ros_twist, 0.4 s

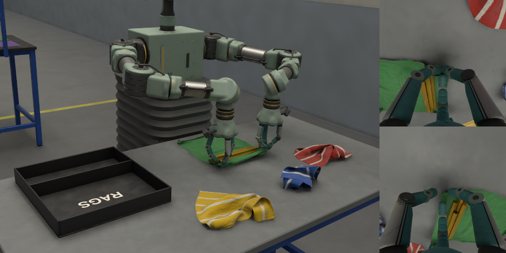R 540 -108 40, 0 0 -100, -94 33 0, 25, tips 0 -21 146, 18 10 146, -18 10 146. L 531 117 39, -1 0 -100, 86 50 -1, 1, tips 0 6 147, 5 -8 147, -9 -5 141. Base. Camera 1580 -1029 655, -75 56 -34, 59 81 4

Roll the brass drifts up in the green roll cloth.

right_twist: {linear: {x: -0.005, y: 0.002, z: -0.001}, angular: {x: 0.00, y: 0.00, z: -0.31}}
right_gripper: {position: 0.035}
right_thumb: {thumb_x: 0.000, thumb_y: -0.008, thumb_z: 0.000}
right_index: {index_x: 0.005, index_y: 0.003, index_z: 0.000}
right_middle: {middle_x: -0.006, middle_y: 0.001, middle_z: 0.000}
left_twist: {linear: {x: 0.000, y: 0.000, z: 0.000}, angular: {x: 0.00, y: 0.00, z: 0.00}}
left_gripper: {position: 0.023}
left_thumb: {thumb_x: 0.000, thumb_y: 0.000, thumb_z: 0.000}
left_index: {index_x: 0.000, index_y: 0.000, index_z: 0.000}
left_middle: {middle_x: 0.000, middle_y: 0.000, middle_z: 0.000}
cmd_vel: {linear: {x: 0.000, y: 0.000}, angular: {z: 0.000}}
